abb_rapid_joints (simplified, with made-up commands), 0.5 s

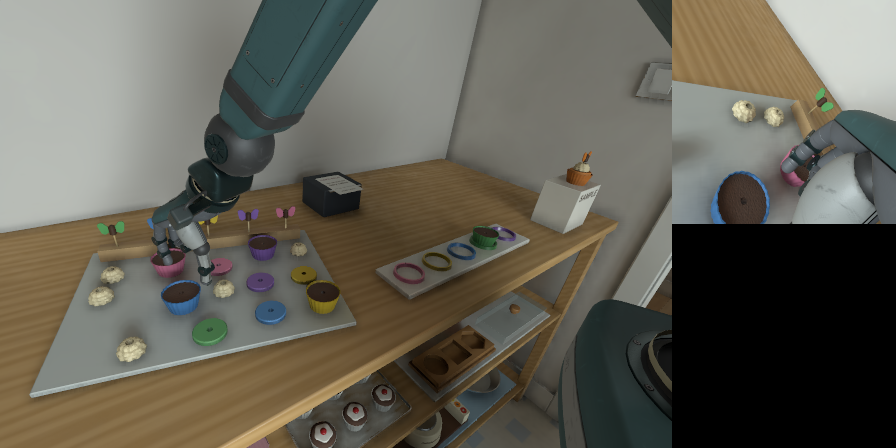R joints 4 35 109 -1 0, 636 -23 902, 0 0 -100, 100 -6 0, 46, tips 16 5 125, 16 89 125, 6 43 74. Torso joints 636. Base. Camera 268 265 1213, 36 -81 -47, -90 -44 7
MoveAbsJ [3.8,35.1,109.1,-1.0,-0.2], v10, fine, tool0;
g_MoveTo 45.5;
Set_thumb [15.6,5.5,124.6];
Set_index [15.6,88.8,125.2];
Set_middle [6.3,43.3,73.8];
Set_torso [636.3];
Set_base [0.0,0.0,0.0];

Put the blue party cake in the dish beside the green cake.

MoveAbsJ [2.8,36.6,107.7,-1.5,-0.1], v30, fine, tool0;
g_MoveTo 45.9;
Set_thumb [15.5,5.6,124.6];
Set_middle [6.3,43.5,73.0];
Set_base [0.1,0.0,0.0];
